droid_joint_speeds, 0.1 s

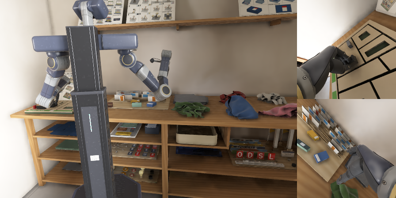R joints 94 46 -43 110 61 -102 -15, 352 -462 223, 0 0 -100, 100 0 0, 96, tips 15 -12 123, 21 106 124, 4 106 125, -13 107 122, -28 104 102. L joints 58 36 -62 87 -11 -97 78, 478 444 57, 1 9 -100, -19 -98 -9, 3, tips 15 -38 125, 25 -56 126, 7 -57 125, -10 -43 56, -22 -42 51. Torso joints 557. Base. Camera -1102 -239 477, 96 -7 -26, -8 -100 -3

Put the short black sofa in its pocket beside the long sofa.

[0.00, 0.00, 0.00, 0.00, 0.00, 0.00, 0.00, 0.00, 0.000, 0.000, 0.000, 0.000, 0.000, 0.000, 0.000, 0.000, 0.000, 0.000, 0.000, 0.000, 0.000, 0.000, 0.000, -0.15, 0.15, 0.16, -0.25, 0.25, -0.05, -0.09, 1.00, 0.000, 0.000, 0.000, 0.000, 0.000, 0.000, 0.000, 0.000, 0.000, 0.000, 0.000, 0.000, 0.000, 0.000, 0.000, 0.000, 0.000, 0.000, 0.00]
